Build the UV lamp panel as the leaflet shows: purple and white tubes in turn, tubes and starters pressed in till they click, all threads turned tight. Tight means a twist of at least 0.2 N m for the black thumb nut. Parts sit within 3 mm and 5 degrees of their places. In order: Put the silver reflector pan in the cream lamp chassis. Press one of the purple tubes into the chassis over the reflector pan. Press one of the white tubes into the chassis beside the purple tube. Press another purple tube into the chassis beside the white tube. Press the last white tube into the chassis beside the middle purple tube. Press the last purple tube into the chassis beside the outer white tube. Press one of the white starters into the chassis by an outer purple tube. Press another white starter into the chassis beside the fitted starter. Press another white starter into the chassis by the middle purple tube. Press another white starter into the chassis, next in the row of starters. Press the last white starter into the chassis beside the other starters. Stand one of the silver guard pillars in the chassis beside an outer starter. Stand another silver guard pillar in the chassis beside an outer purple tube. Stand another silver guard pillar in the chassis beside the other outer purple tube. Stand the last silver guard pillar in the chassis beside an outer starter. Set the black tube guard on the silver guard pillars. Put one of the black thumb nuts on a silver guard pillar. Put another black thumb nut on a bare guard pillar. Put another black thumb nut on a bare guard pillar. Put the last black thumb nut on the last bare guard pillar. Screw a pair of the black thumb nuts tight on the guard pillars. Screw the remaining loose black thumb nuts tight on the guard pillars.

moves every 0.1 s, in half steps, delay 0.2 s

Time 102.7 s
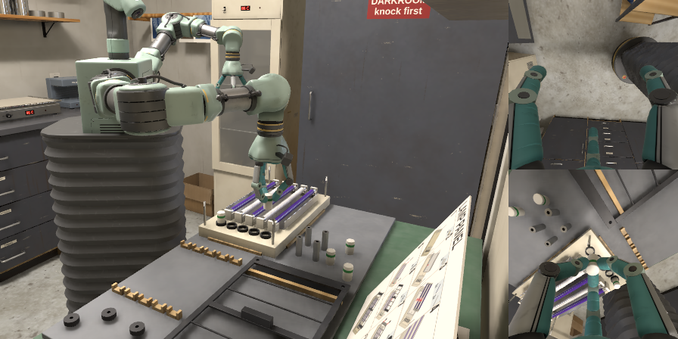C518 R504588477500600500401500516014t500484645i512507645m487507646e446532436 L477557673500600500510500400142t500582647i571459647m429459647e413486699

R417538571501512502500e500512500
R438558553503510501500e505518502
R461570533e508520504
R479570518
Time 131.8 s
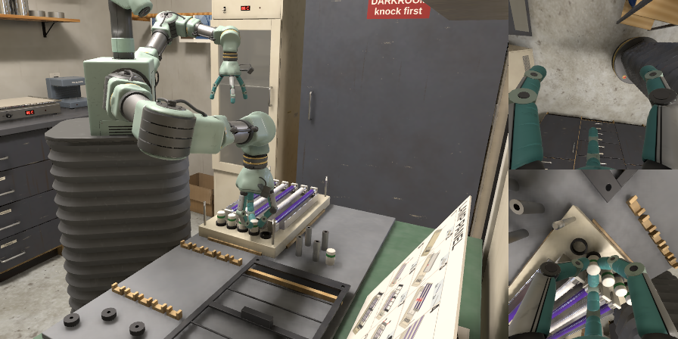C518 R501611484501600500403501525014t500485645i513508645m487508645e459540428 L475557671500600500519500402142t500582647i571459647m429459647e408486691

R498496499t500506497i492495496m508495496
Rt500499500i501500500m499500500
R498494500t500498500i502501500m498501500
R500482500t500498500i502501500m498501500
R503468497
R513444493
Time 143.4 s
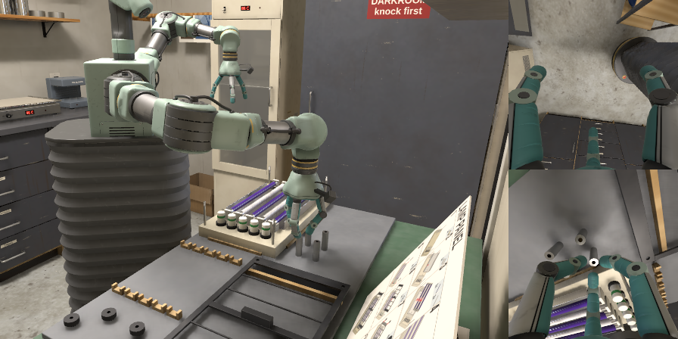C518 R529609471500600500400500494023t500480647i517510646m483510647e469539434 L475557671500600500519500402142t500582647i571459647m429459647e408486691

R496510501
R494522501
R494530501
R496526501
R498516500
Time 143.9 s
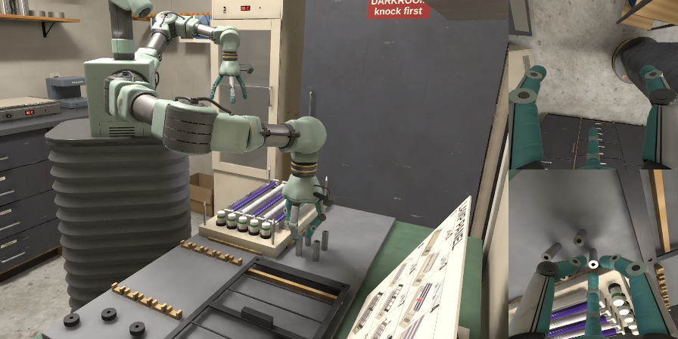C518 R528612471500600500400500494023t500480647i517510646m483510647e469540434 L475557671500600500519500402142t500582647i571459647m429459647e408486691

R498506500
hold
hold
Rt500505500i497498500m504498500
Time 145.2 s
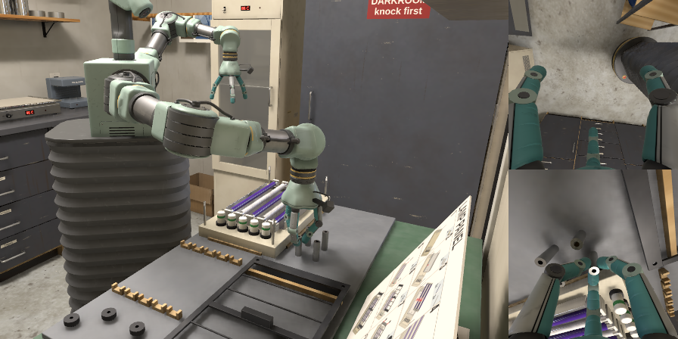C518 R528615471500600500400500494011t500488647i512507646m488507647e469541434 L475557671500600500519500402142t500582647i571459647m429459647e408486691

R498472500m512493493
R496448501
R494424501
R490400500500498500500
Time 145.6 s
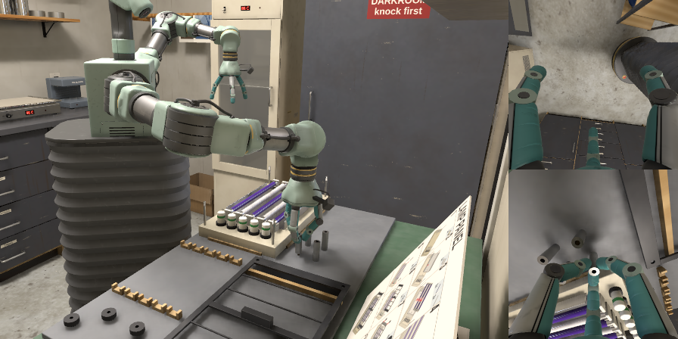C518 R528611471500600500400500495010t500488646i512507646m488507646e468540434 L475557671500600500519500402142t500582647i571459647m429459647e408486691

R482390501
R467402498500496500500
R452424498500496500500
R441456496500494500500
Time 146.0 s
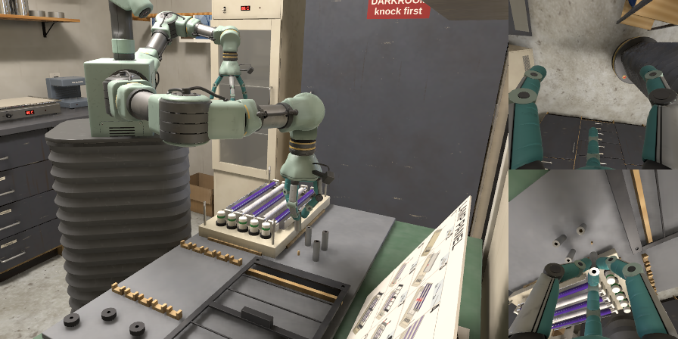C518 R525592471501600500400501493010t500488646i512507646m488507646e466534432 L475557671500600500519500402142t500582647i571459647m429459647e408486691

R437480495500494502500
R444496498500494502500
R456502499
R475502500i488495494m512492493
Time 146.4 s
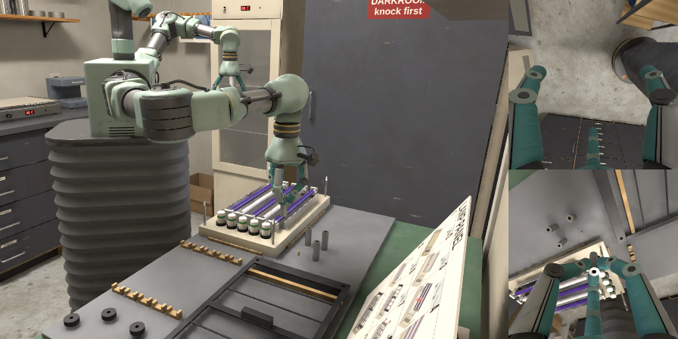C518 R515588470500600501401501490010t500488646i512507646m488507646e458533428 L475557671500600500519500402142t500582647i571459647m429459647e408486691

hold
hold
hold
R498498500500500502500
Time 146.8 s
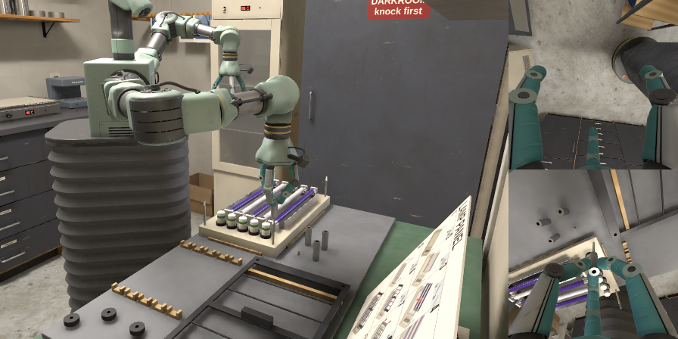C518 R512589470500600501401500489010t500488646i512507646m488507646e456534427 L475557671500600500519500402142t500582647i571459647m429459647e408486691

R498500500499500504500
R499502502500500506500
R499506502
R498508500
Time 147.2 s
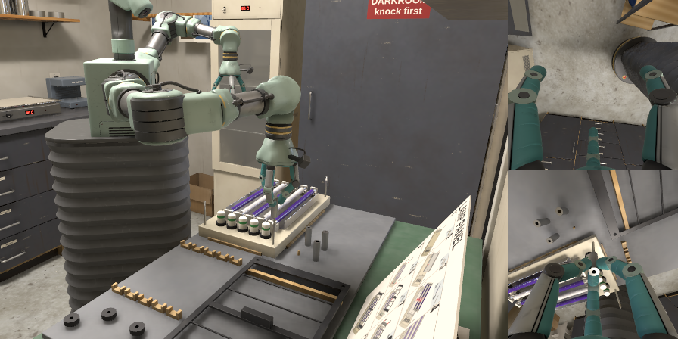C518 R512589470498600500401498489010t500488646i512507646m488507646e457533427 L475557671500600500519500402142t500582647i571459647m429459647e408486691

R498510499
R498510499
R498512500
R498512500
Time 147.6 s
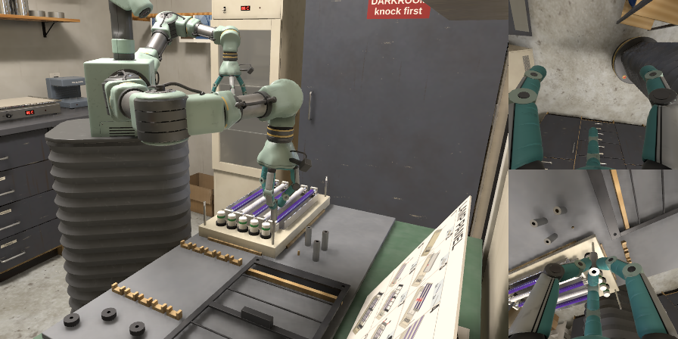C518 R513591470497600500401497489010t500488646i512507646m488507646e458534428 L475557671500600500519500402142t500582647i571459647m429459647e408486691

R498512500
R498510500
R498510500
R498510500
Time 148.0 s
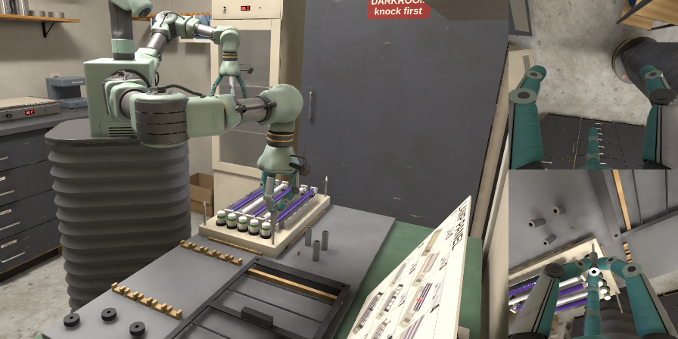C518 R513594470497600500401497489010t500488646i512507646m488507646e458535428 L475557671500600500519500402142t500582647i571459647m429459647e408486691

R498512500
R498512500
R496510501
R496510501
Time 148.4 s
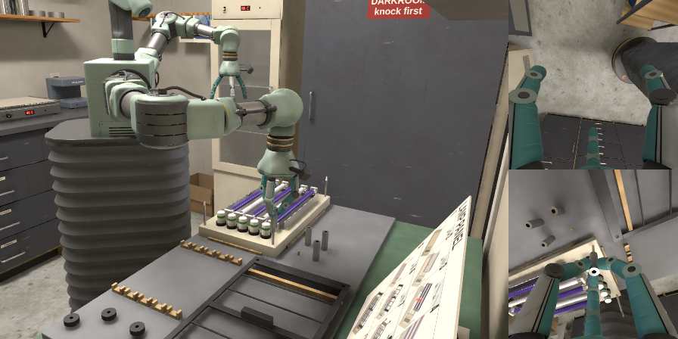C518 R513597470497600500401497489010t500488646i512507646m488507646e458535428 L475557671500600500519500402142t500582647i571459647m429459647e408486691

R498510500t500508496m513493493
R498512500
R498510500
R498510500
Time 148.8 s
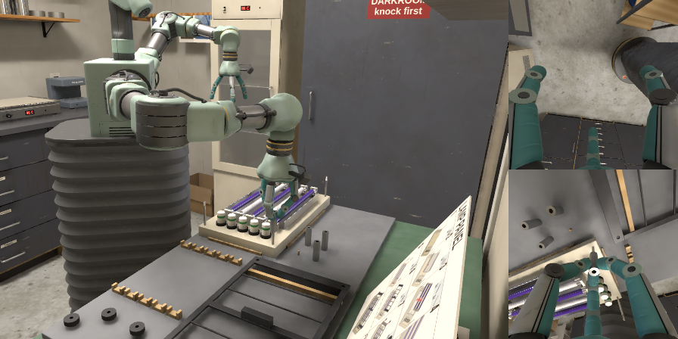C518 R513599470497600500401497489010t500488646i512507646m488507646e458536428 L475557671500600500519500402142t500582647i571459647m429459647e408486691

R498510500e504498501
R498512500e504498501
R498512500e504500501
R498512500e504502499
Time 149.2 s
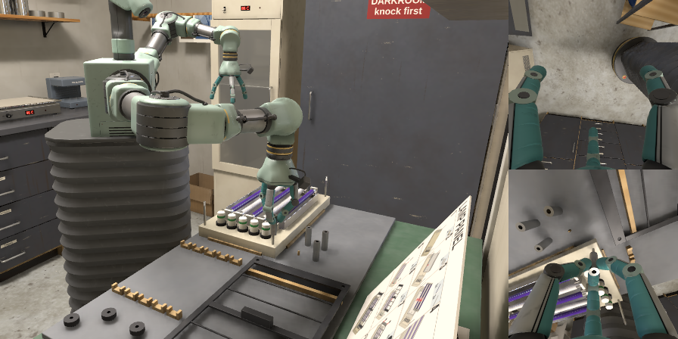C518 R513601470497600500401497489010t500488646i512507646m488507646e458536428 L475557671500600500519500402142t500582647i571459647m429459647e408486691

R498510500
R498508500
R498510500
R496512501
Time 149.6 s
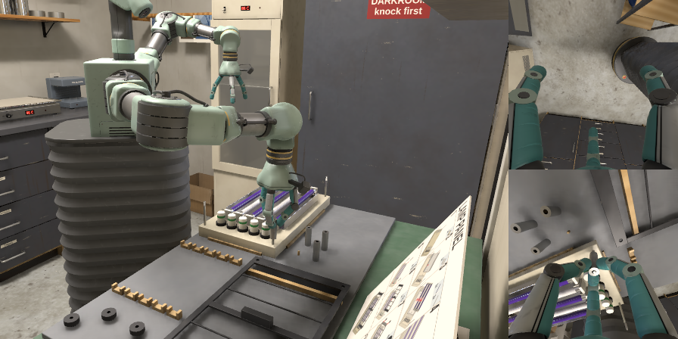C518 R513604470497600500401497489010t500488646i512507646m488507646e458536428 L475557671500600500519500402142t500582647i571459647m429459647e408486691

R498512500
R498510500
R498510500
R496508501
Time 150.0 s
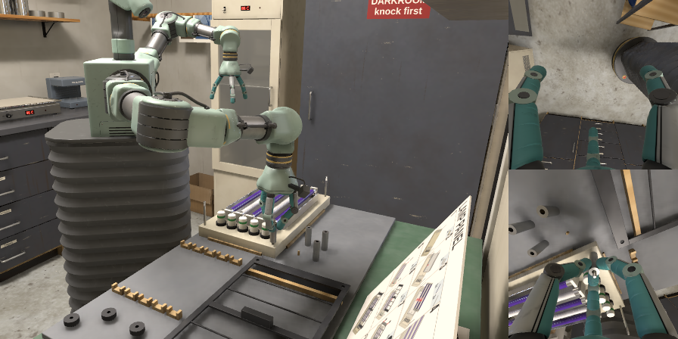C518 R513606470497600500401497489010t500488646i512507646m488507646e458537428 L475557671500600500519500402142t500582647i571459647m429459647e408486691

hold
hold
hold
R498496500t500506497i491496496m510495494
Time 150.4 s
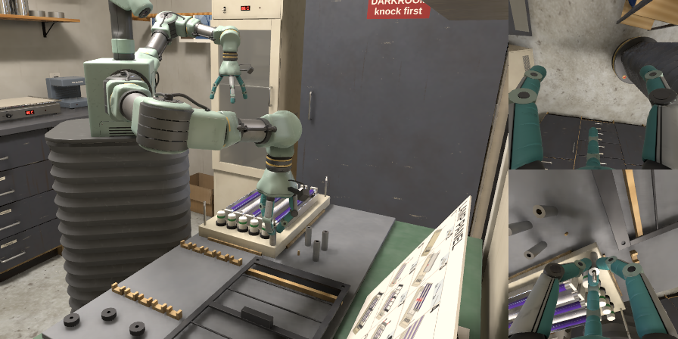C518 R513608470497600500401497489010t500488646i512507646m488507646e458538428 L475557671500600500519500402142t500582647i571459647m429459647e408486691

Rt500502499i497499499m504498498
R498494500t500499500i501500500m499500500
R498492500t500498500i502501500m498501500
R498484500t500497500i503502500m497502500
R500472500t500496500i503502500m497502500
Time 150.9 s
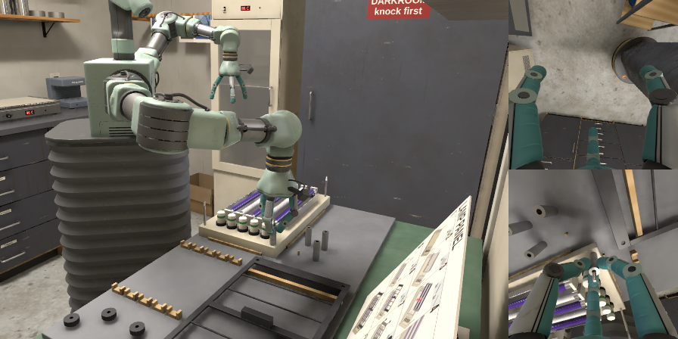C518 R513607470497600500401497489014t500487647i513508646m486508647e458537428 L475557671500600500519500402142t500582647i571459647m429459647e408486691

R508452498t500495500i504502500m497502500
R519438495t500496500i502501500m498501500
R539436492500500498500t500497500
R561446489
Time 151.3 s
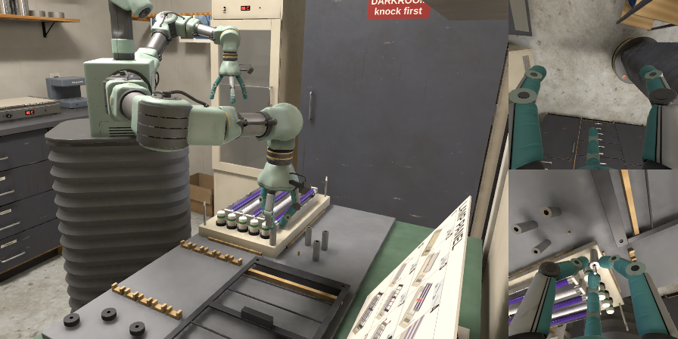C518 R514601470497600501401497489022t500482646i517510646m483510647e459536428 L475557671500600500519500402142t500582647i571459647m429459647e408486691

R583468485499500496500
R595492482
R587522484499500496500
R571546486
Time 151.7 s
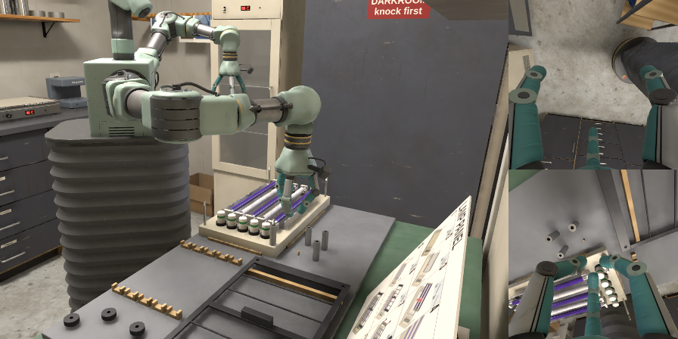C518 R527594467499600501401499489023t500480646i517510646m483510647e466534433 L475557671500600500519500402142t500582647i571459647m429459647e408486691

R545560491
R525562494
R508550498
R502536500
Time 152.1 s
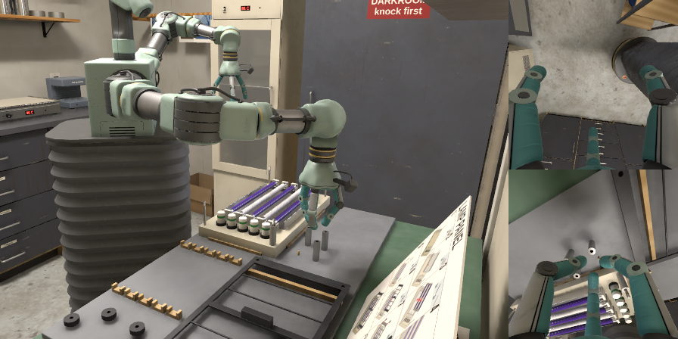C518 R538605465499600500401499489023t500480646i517510646m483510647e473537438 L475557671500600500519500402142t500582647i571459647m429459647e408486691

R499518502500500498500
hold
R498500500
hold
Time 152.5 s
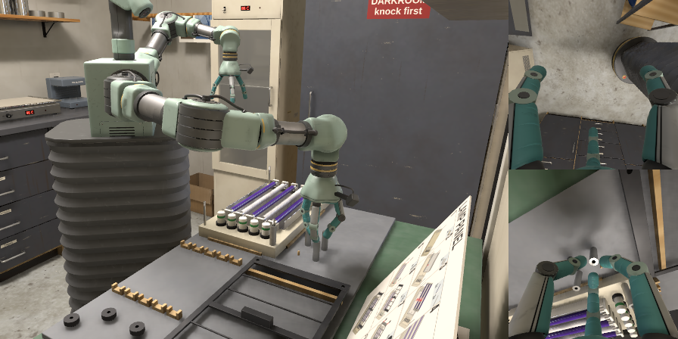C518 R538609465500600500401500489023t500480646i517510646m483510647e474539438 L475557671500600500519500402142t500582647i571459647m429459647e408486691

hold
R496510499
R494522500
R494530500
R496526501
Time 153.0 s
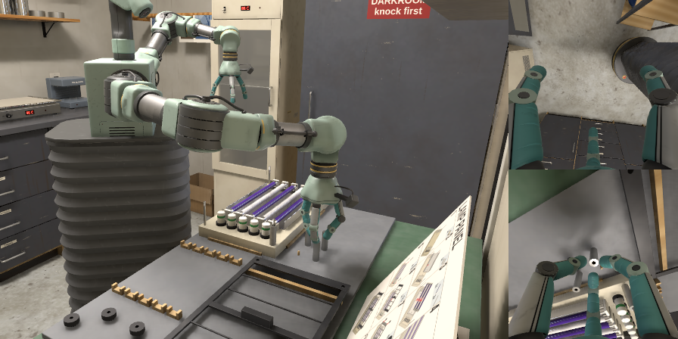C518 R538612465500600500401500489023t500480646i517510646m483510647e474540438 L475557671500600500519500402142t500582647i571459647m429459647e408486691

R498516500
R498506500
hold
hold
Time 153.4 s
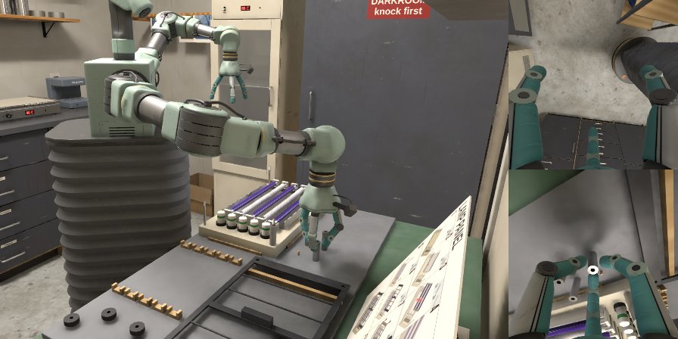C518 R538615465500600500401500489023t500480646i517510646m483510647e474542438 L475557671500600500519500402142t500582647i571459647m429459647e408486691

Rt500504500i497498500m503498500
Rt500505500i496498500m504497500
hold
Rt500505500i496498500m504497500
Rt500505500i496498500m505498500
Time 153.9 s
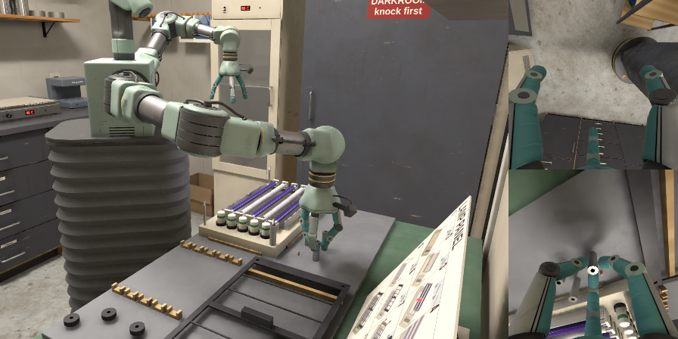C518 R538615465500600500401500489016t500484646i514508646m486508647e474542438 L475557671500600500519500402142t500582647i571459647m429459647e408486691

Rt500503500i496498500m505498500
Rt500502499i497498499m504498498
Rt500505496i493495495m508495494
Rt500509494i488493492m512492491
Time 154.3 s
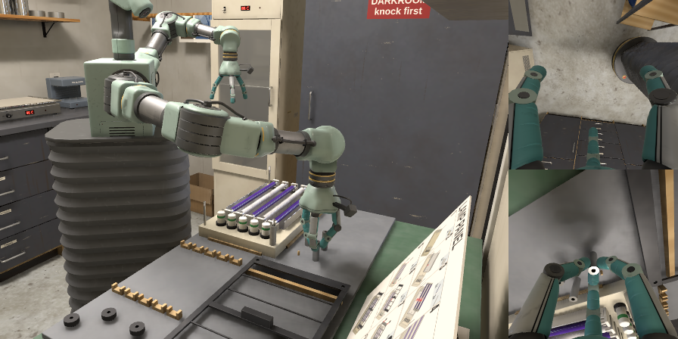C518 R538615465500600500401500489012t500486647i512507647m488507648e474542438 L475557671500600500519500402142t500582647i571459647m429459647e408486691

Rt500510495
R498496500m511493494
R498484500i489495494
R499470502m512493494
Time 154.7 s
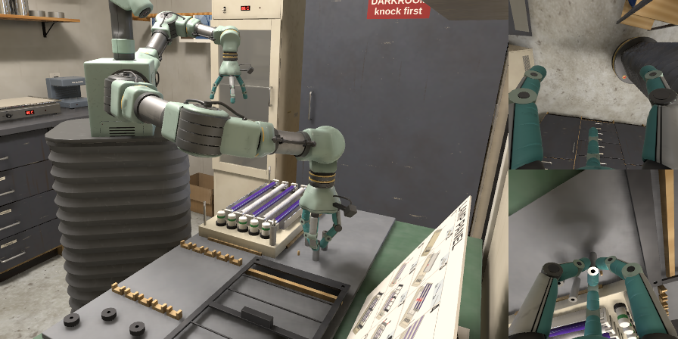C518 R538615465500600500401500489010t500487646i511506646m488506646e474542438 L475557671500600500519500402142t500582647i571459647m429459647e408486691

R499444504m512493493
R500424510
R502408526e513458509 Le508500498
R507406546
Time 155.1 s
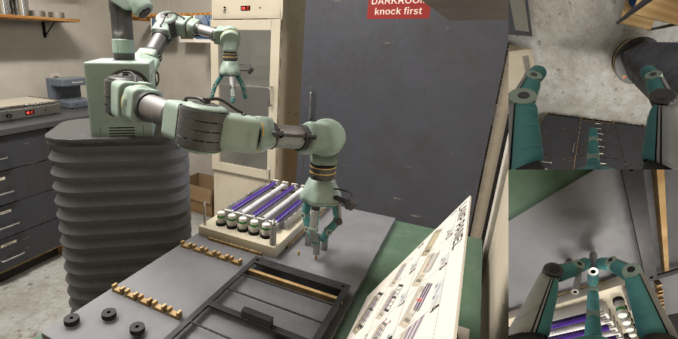C518 R538605466500600500401500489010t500487646i511507646m488507646e473539438 L475557671500600500519500402142t500582647i571459647m429459647e408486691

R513414569
R518430586
R523450610
R527466625
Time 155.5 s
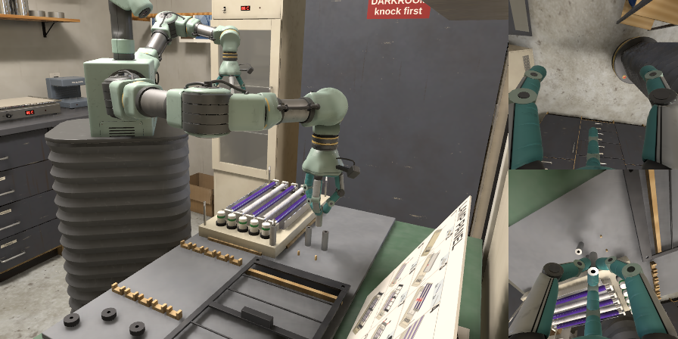C518 R541592476500600500401500489010t500487646i511507646m488507646e478532442 L475557671500600500519500402142t500582647i571459647m429459647e408486691

R531480639
R532490645
R531496647
R531496647
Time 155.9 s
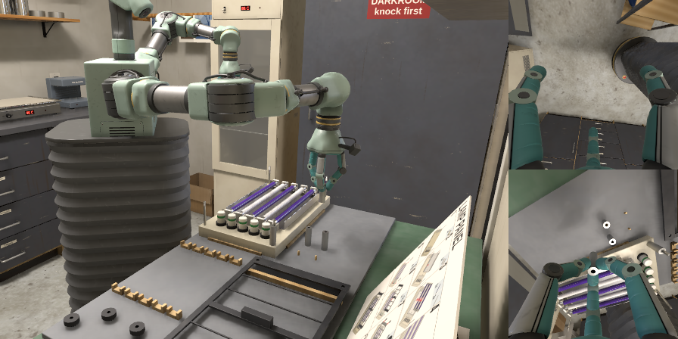C518 R546588499500600500401500489010t500487646i511507646m488507646e490530456 L475557671500600500519500402142t500582647i571459647m429459647e408486691

R531496647
R532498645
R530500637
R527500625
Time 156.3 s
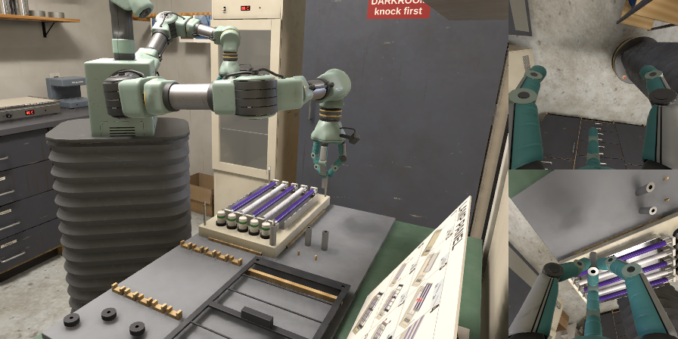C518 R552588526499600500401499489010t500487646i511507646m488507646e501529477 L475557671500600500519500402142t500582647i571459647m429459647e408486691

R521498606
R517498584
R511500559
R508502539
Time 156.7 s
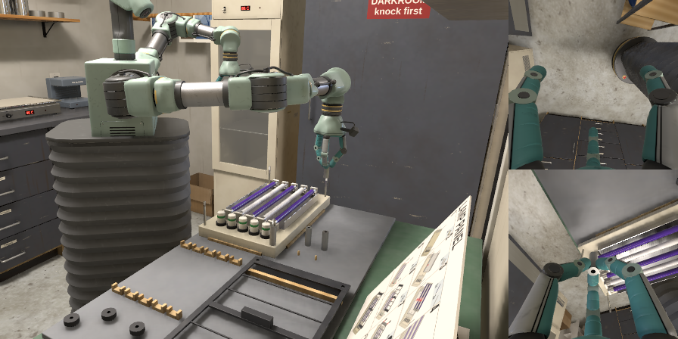C518 R557588546499600500401499489010t500487646i511507646m488507646e506529497 L475557671500600500519500402142t500582647i571459647m429459647e408486691

R503500520
R500498506
hold
hold
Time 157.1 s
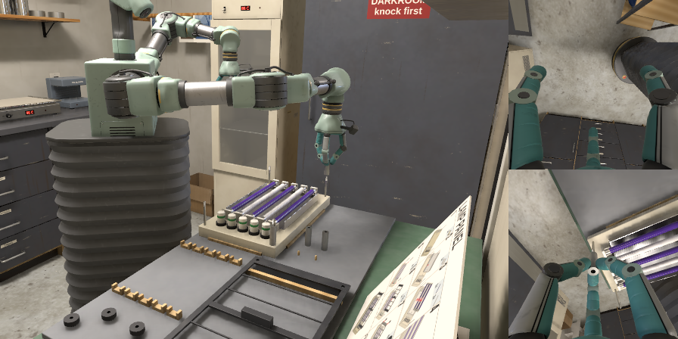C518 R558589552500600500401500489010t500487646i511507646m488507646e507530503 L475557671500600500519500402142t500582647i571459647m429459647e408486691

hold
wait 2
R497498495
hold
hold
